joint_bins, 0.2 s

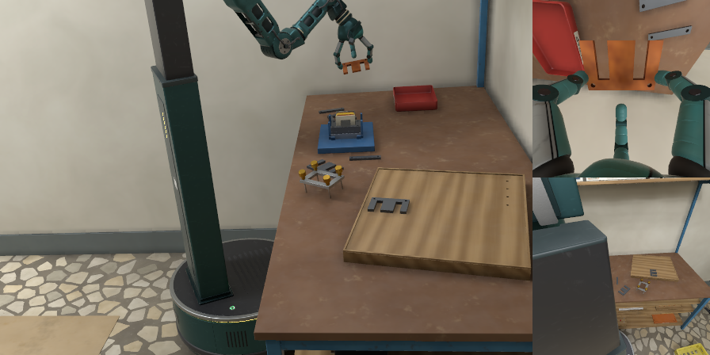R joints -20 26 95 -32 -92 -112, 572 135 187, 21 19 -96, -62 79 2, 80, tips 0 -61 152, 53 31 152, -19 11 147. Torso joints 721. Base. Camera -383 -1917 774, 24 88 -42, 95 -31 -10

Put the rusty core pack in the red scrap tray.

137 137 116 127 132 152 112 128 130 127 125 126 126 131 126 127 128 128 128 128
